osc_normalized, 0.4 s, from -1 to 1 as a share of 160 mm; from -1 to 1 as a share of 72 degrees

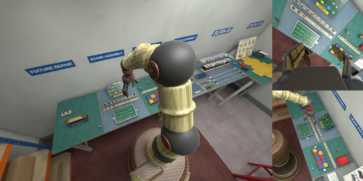R 521 -8 1088, -1 -1 -100, 58 -82 0, 106. Base. Camera 44 159 1742, 55 -26 -79, -43 -90 0

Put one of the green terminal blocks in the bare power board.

[0.229, 0.139, -0.133, 0.000, -0.001, 0.416, 0.28, 0.000, 0.000, 0.000]
